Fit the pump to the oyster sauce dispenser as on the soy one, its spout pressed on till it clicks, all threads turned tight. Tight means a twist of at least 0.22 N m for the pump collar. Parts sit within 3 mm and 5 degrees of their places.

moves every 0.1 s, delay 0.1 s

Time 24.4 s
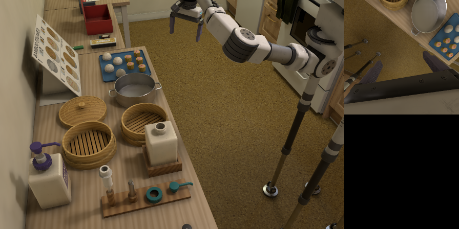C542 R515660551491600497411493545110e556626472

hold
B505500500
B517500500
B532500500
B546500500
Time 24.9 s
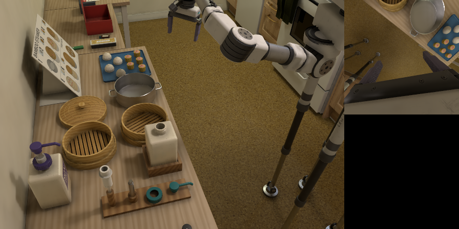C542 R512659550491600497411493545110e553626472

B554500500
B554500500
B549500501
B538500501
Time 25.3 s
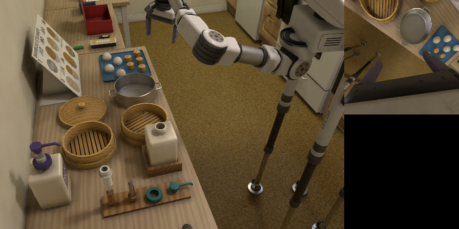C542 R488660548491600497411493545110e532626470

B524500500
hold
hold
hold
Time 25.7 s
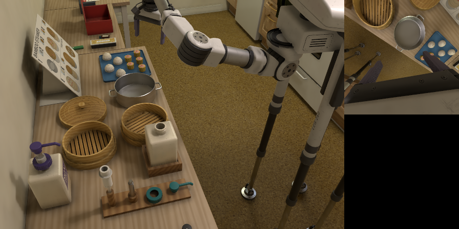C542 R479660547491600497411493545110e520626468

hold
hold
hold
hold
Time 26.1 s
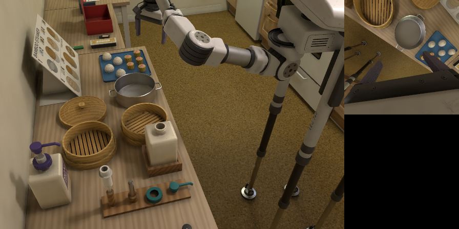C542 R480660547491600497411493545110e521626468

R499501491499501501500
R497502480499502502500
R495503467499504504500
R494504458498505505460e515502465
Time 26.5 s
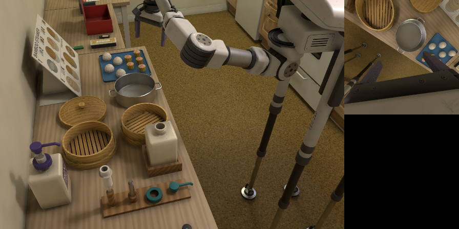C542 R479660541489599497412492547110e521626465

R494505451496506505460e518502463
R493505449496506505460e521503462
R493505448496506505500
R493504447496506505460
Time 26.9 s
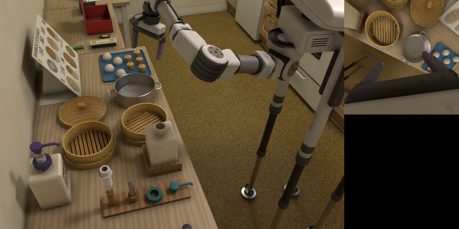C542 R476662523481598494417487554108e529628449

R493505448496506505460e525507466
R493505448495505505473e527505468
R494505448495505505500e527506471
R494505448495506505500e528509472
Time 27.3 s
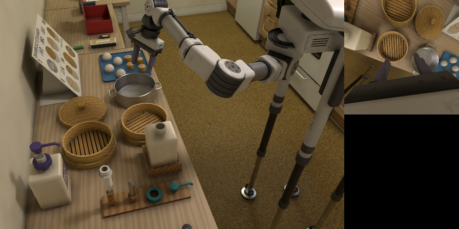C542 R472665497472595489424485563056e539631434

R493505448494506505500e527509475
R493504448494505505500e528508477
R493504448494505505500e528508479
R493505447494505505500e528510480
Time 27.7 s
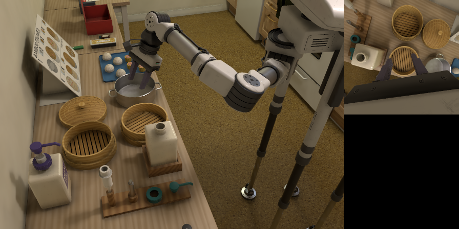C542 R469667474463592485431484571052e551634422

R494505448494505504500e528509482
R494505448494505504500e526509485
R493504448493505504500e525511486
R493504448493505504500e524509488
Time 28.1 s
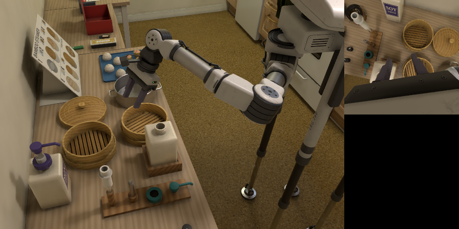C542 R466669452456587480438487577052e563639414

R494504448493505504500e522508490
R494505447493505504500e521509491
R494505447493505504500e520510492
R494504448493504504500e516509494
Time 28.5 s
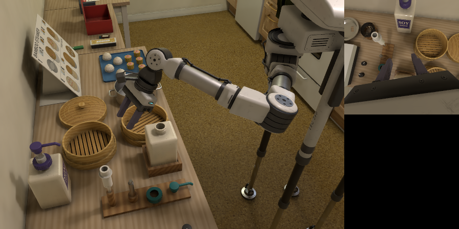C542 R462671429449582475445491583052e573643410

R494504451493504504500e514509495
R494504455493504503500e512508496
R496503462494503502500
R497502472496502502500
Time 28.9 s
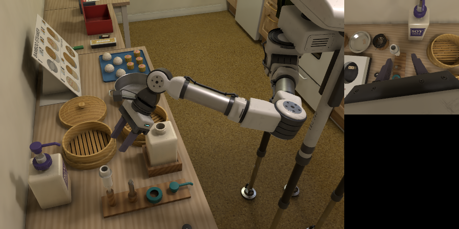C542 R459672408443577470451497587052e579647407

R498501482497501502500
R499500490
R499500496499500500500
hold
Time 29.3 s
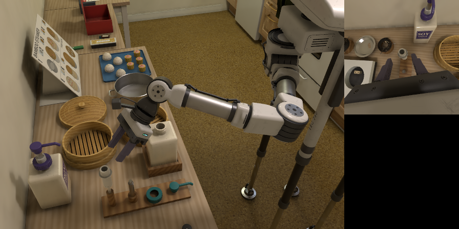C542 R458673401441575468452499588052e581649407

R500500500
hold
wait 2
R496507498
R491514495
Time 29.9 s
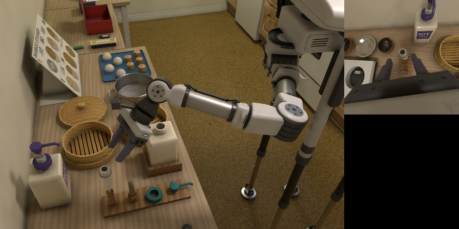C542 R458673401441575468452500588052e580648407

R487521493
R484524493
R485521493
R487517493
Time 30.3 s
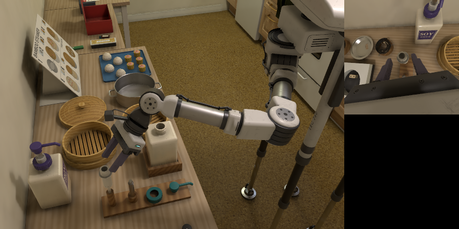C542 R452682398442575468452500588052e576653407

R491511495
R495507497e497501501
R498503499e501499500
hold
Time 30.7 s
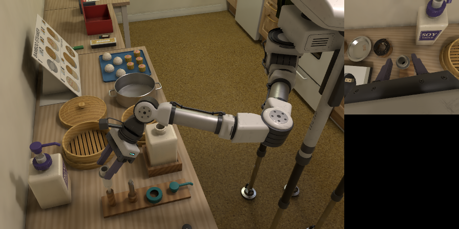C542 R449686396441575468452500588052e573655408

R500501500
R500500500500500500471
hold
hold
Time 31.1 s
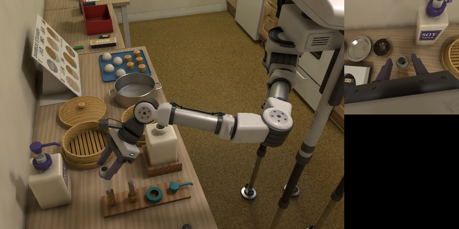C542 R449687396441575468452500588052e573655408

R500500500
hold
hold
hold
R500500500500500500495
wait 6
R500491500
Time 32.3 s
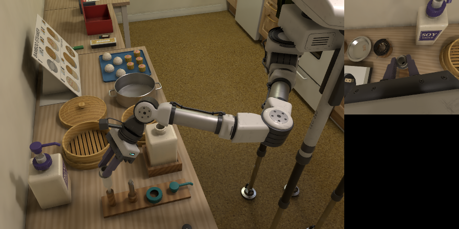C542 R449686396441575468452500588027e573655408

R500480500
R500466500
R500456500
R501450502e496472504
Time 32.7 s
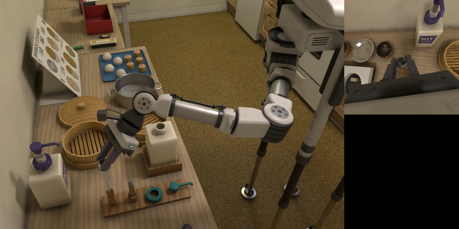C542 R449676396441575468452500588027e572651409

R503449506e499472504
R508452513e503475503
R512459522e507478502
R517467531e510481501
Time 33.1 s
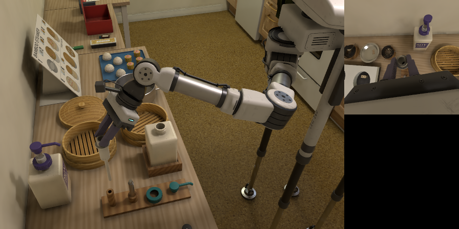C542 R451655400441574468452500588027e571640410

R521474538e513484500
R523479542e513486500
R524481543e512485501
R524483544e510485502
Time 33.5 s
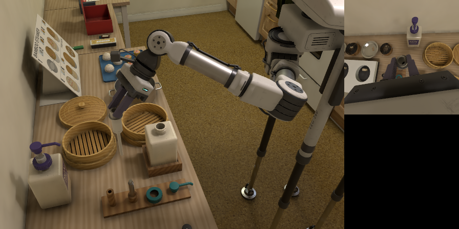C542 R460645414441574468452500588027e576632411

R524485545e508485503
R524486543e506486503
R522488540e504487503
R518491533e502490503
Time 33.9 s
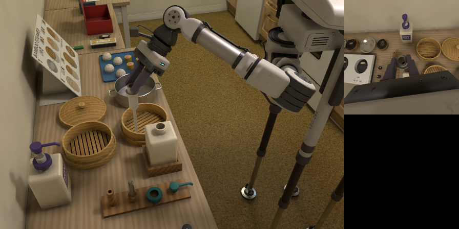C542 R472637435441574468452500588027e580626412

R514493525e501492503
R508495517e501494502
R504497510
R502499504
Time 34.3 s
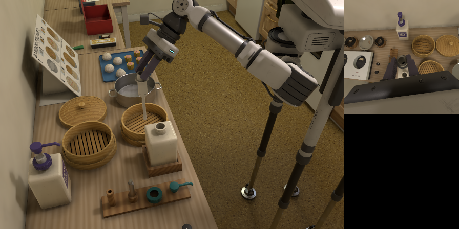C542 R477634445442575468452500588027e580622413

R501500501
hold
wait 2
R508502499
R518506498
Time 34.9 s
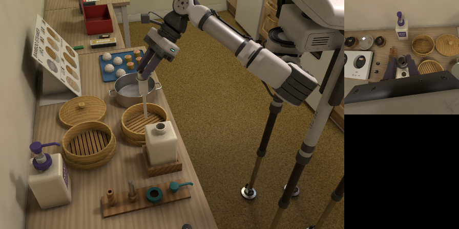C542 R478634445442575468452500588027e580621413

R524510497
R524515496501500500500
R518522497e520514492
R510530498500500500500e513514494
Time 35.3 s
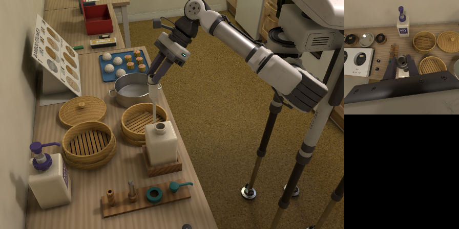C542 R487638444441575468452499588027e588626410

R503537499e507517494
R500542500e504519494
R500543500e503520495
R500541500e503520495
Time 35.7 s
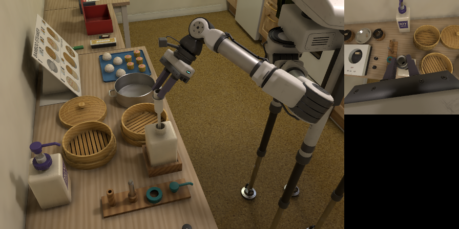C542 R489654444441574468452499588027e592633407

R500535501e502517496
R500528501
R500527500
R500528500
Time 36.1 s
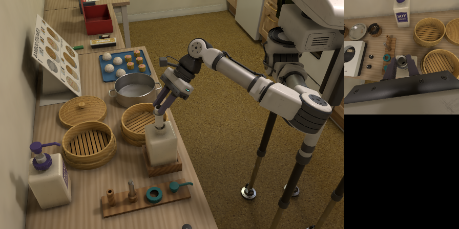C542 R489669444441575469452499588027e593640406

R500528500
R500525500
R500518500
R499510500
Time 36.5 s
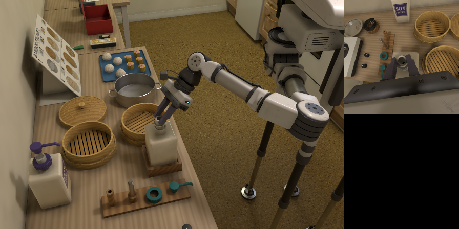C542 R489680444441575469452499588027e593647405

R499505500
hold
hold
R499501499500500500517
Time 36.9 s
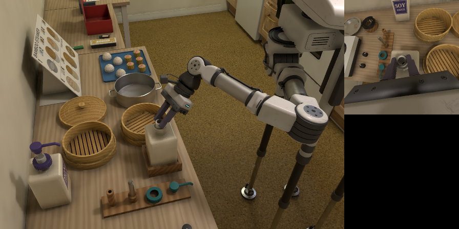C542 R489684444441575469452499588027e593648405

hold
hold
hold
hold
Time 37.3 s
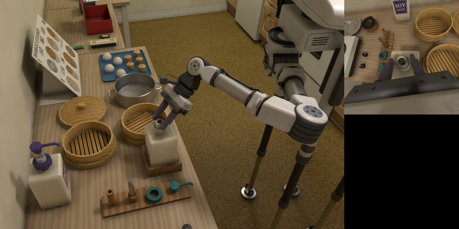C542 R489684444441575468452499588044e593648405

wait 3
R503491502
R505482502
R504481497500501500500
R501485489
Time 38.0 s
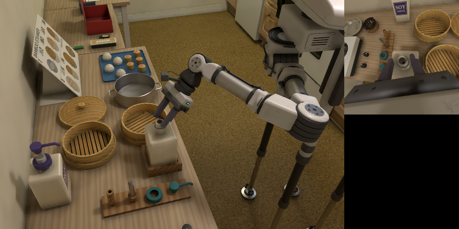C542 R490680444441575469452499588044e594647405

R494494478500502500500
R488504469500503499500e511505499
R484513461500504499500e510511499
R482519457500504500500e508517499
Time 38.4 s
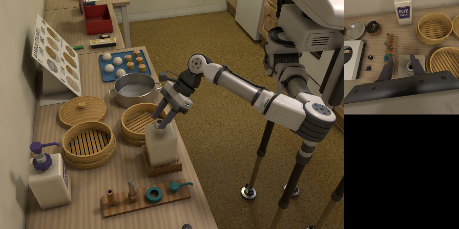C542 R488678436441575470455500589044e598647404

R482526457500504500500e506519499
R483531459500505500500
R484534463500505500500
R486534467500504500500
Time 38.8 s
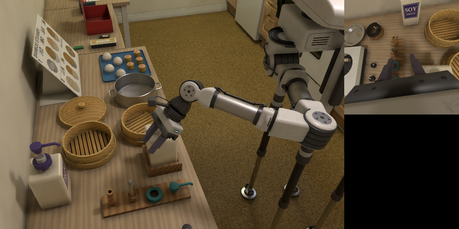C542 R480688417439575475461500592044e601654404

R488529474500503500500
R491522480500502500500
R494514487
R497508493500501500500
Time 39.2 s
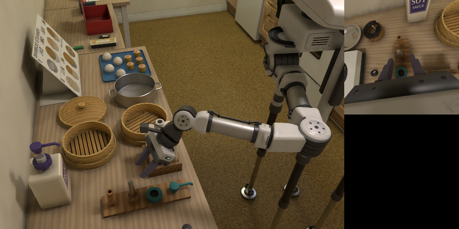C542 R474700405438576478466499594044e600662404

R499503497
hold
hold
R500500500
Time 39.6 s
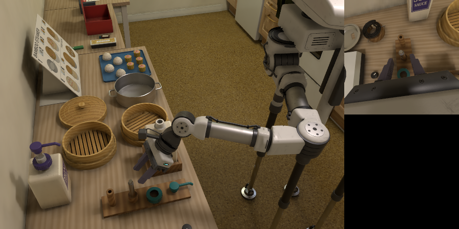C542 R473702403438576478466499594044e599663404

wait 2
R494507498
R488515495
R485519494
R485518494
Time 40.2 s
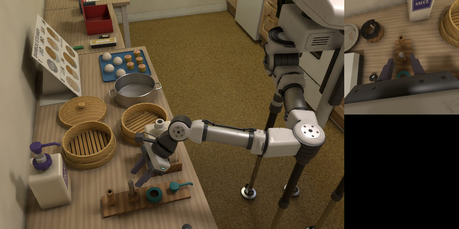C542 R470707402438576478466499594044e597665404

R489514496
R493508498
R497503499
R499501499
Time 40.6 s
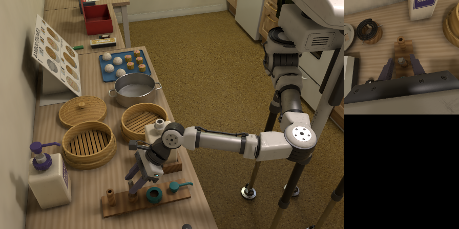C542 R465712401438576478466499594044e592668405

hold
R500500500500500500469
hold
hold
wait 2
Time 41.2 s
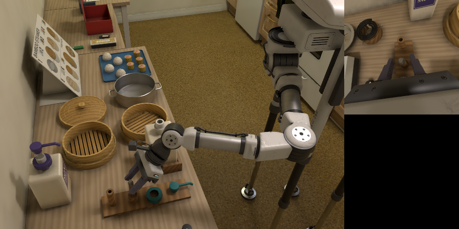C542 R465712400438576478466499594039e592668405

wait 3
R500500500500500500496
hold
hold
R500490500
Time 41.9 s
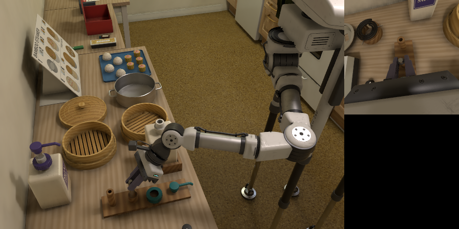C542 R465712400438576478466499594016e592668405

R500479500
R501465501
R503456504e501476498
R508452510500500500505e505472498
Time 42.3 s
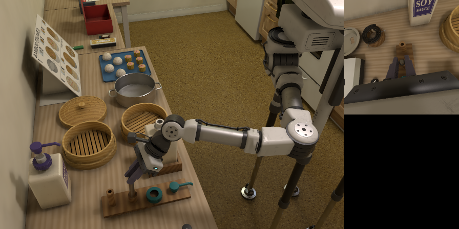C542 R466701401438575478466500594018e592664405

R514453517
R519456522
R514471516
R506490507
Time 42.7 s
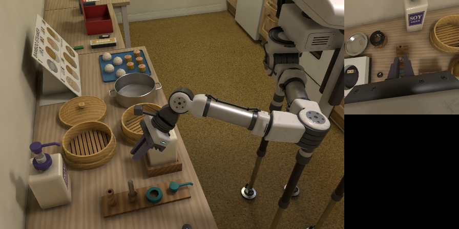C542 R472681408438575478466500594013e596653404

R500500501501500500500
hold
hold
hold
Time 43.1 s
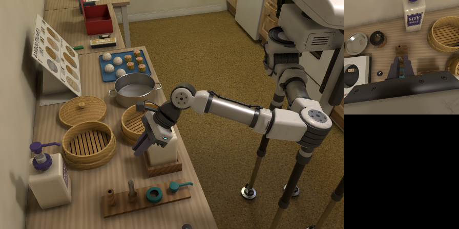C542 R473680409438576479466499594013e597652404

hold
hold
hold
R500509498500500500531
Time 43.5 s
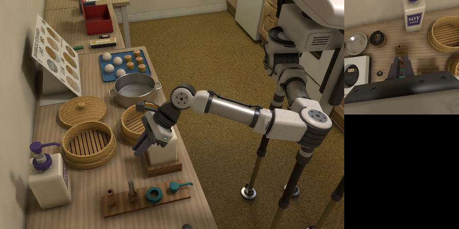C542 R473680409438576479466499594013e597652404

R501521495
R501532491
R501538490
R500537491
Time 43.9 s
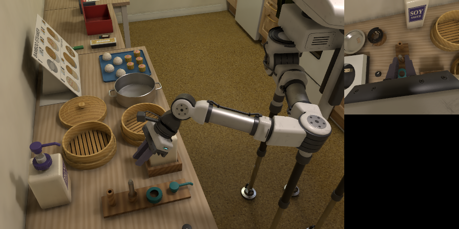C542 R473691406438576479466499594025e598657404

R501530492
R501519495
R500511497
R500505498
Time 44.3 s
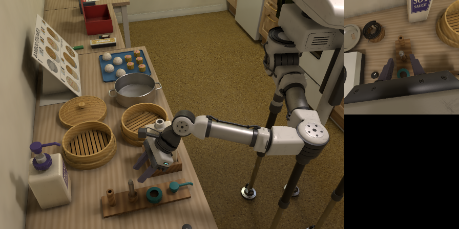C542 R473702404438575479466499594044e599664404

hold
hold
R500500500
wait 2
R495507498e495499500
R489515496
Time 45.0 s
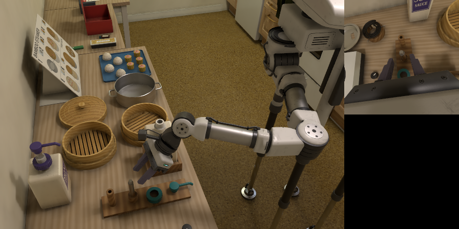C542 R473703403438576479466499594044e599665404

R485518495
R485518496
R489514496
R493508498499499500500
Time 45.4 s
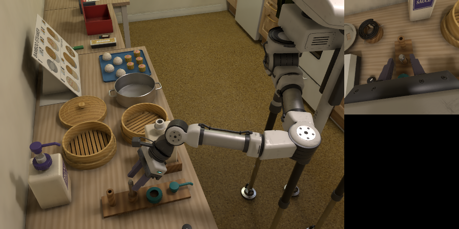C542 R467710401438576479466499594044e594667405

R497503499
R499501500500500500500
hold
R500500500500500500469
